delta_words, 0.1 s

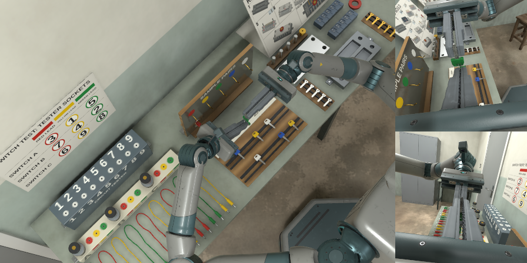R 44 1458 593, -70 0 -71, -71 0 70, 6. L 27 1508 573, 59 56 58, 70 0 -71, 1. Base. Camera 1813, -8 94 34, 100 8 0

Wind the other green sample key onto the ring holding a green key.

R right 0 tipaway 0 close 6 L right 2 down 6 away 2 tipaway 14 ccw 1 tipright 14 close 1 B500500500
